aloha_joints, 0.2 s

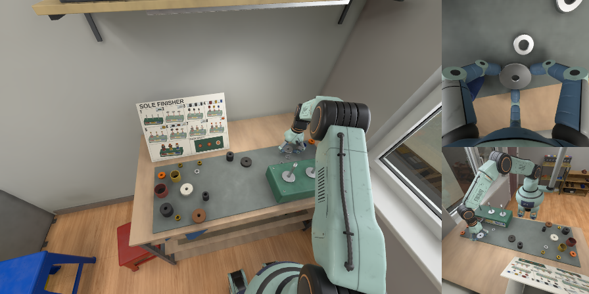R joints 27 59 64 4 51 -75, 555 -290 812, 0 0 -100, 69 72 0, 54, tips 0 -35 135, 30 17 135, -30 17 135. Torso joints 287. Base. Camera 45 195 1534, 63 -14 -76, -21 -98 0
[0.463, 1.034, 1.115, 0.077, 0.883, -1.315, 0.38, 0.000, -0.035, 0.135, 0.030, 0.017, 0.135, -0.030, 0.017, 0.135, 0.287, 0.000, 0.000, 0.000]

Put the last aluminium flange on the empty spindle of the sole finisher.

[0.463, 1.049, 1.107, 0.079, 0.880, -1.317, 0.33, 0.000, -0.029, 0.133, 0.029, 0.017, 0.136, -0.026, 0.015, 0.133, 0.286, 0.000, 0.000, 0.000]
